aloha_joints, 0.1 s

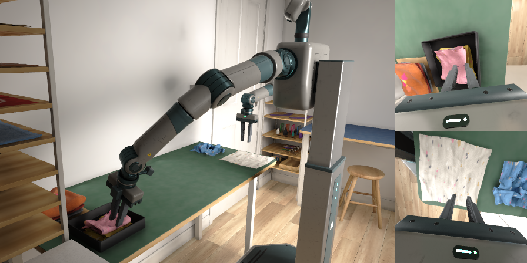R joints 64 49 -98 125 -120 78 -11, 426 -223 888, 0 1 -100, 100 2 0, 34. L joints -15 84 -34 56 145 -34 25, 339 863 838, 37 0 -93, -93 -1 -37, 24. Torso joints 856. Base. Camera -464 1469 1396, 58 -78 -24, -80 -61 2
[-0.267, 1.459, -0.598, 0.976, 2.531, -0.587, 0.443, 0.19, 1.111, 0.860, -1.704, 2.181, -2.101, 1.354, -0.190, 0.26, 0.856, 0.000, 0.000, 0.000]

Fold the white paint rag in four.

[-0.179, 1.484, -0.667, 0.995, 2.349, -0.640, 0.615, 0.19, 1.110, 0.860, -1.704, 2.181, -2.101, 1.353, -0.191, 0.26, 0.856, 0.000, 0.000, 0.000]
